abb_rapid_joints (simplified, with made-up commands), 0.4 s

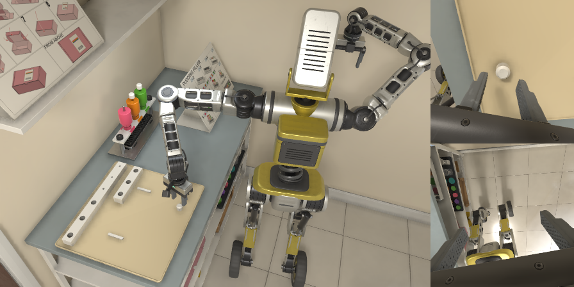R joints 144 40 -111 101 -48 99 -124, 366 -170 416, 0 0 -100, 0 -100 0, 110. L joints 113 89 87 113 -83 -72 -51, -223 431 73, 0 0 -100, 47 88 0, 44. Torso joints 423. Base. Camera -1074 164 1250, 71 11 -70, 17 -99 2
T_ROB_R: MoveAbsJ [144.3,39.6,-111.4,100.6,-47.8,98.6,-123.7], v10, fine, tool0;
T_ROB_R: g_MoveTo 110.0;
T_ROB_L: MoveAbsJ [112.7,89.0,86.6,113.0,-82.6,-72.4,-51.4], v10, fine, tool0;
T_ROB_L: g_MoveTo 44.0;
Set_torso [422.9];
Set_base [0.0,0.0,0.0];

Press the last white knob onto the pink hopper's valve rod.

T_ROB_L: MoveAbsJ [115.8,91.3,89.5,110.4,-80.1,-66.7,-51.9], v100, fine, tool0;
